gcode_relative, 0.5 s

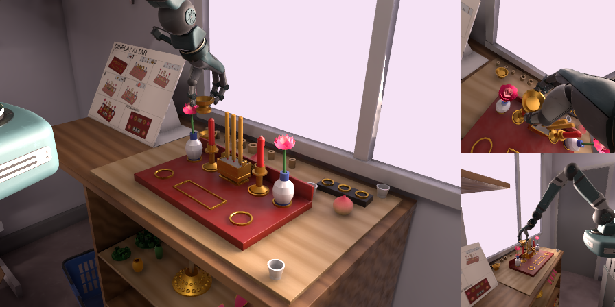R 605 -41 220, 1 18 -98, 93 -36 -6, 48, tips 15 14 124, 24 77 126, 6 76 125. Base. Camera -196 -553 509, 80 43 -42, 48 -88 1

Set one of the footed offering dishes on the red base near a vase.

G91 G1 X-69.4 Y51.7 Z-61.7 A-0.1 B-0.3 C5.1 S33.0
M100 (middle) 1.0 1.2 1.1
